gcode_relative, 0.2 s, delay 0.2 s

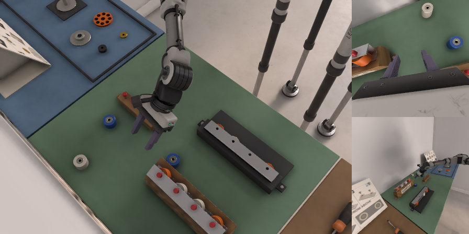R 867 110 82, 61 8 -79, 15 -99 1, 57. Base. Camera 990 577 986, -23 -45 -86, -86 51 -4

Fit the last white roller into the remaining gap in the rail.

G91 G1 X44.1 Y-19.5 Z-0.4 A0.0 B-0.2 C-0.7 S56.9
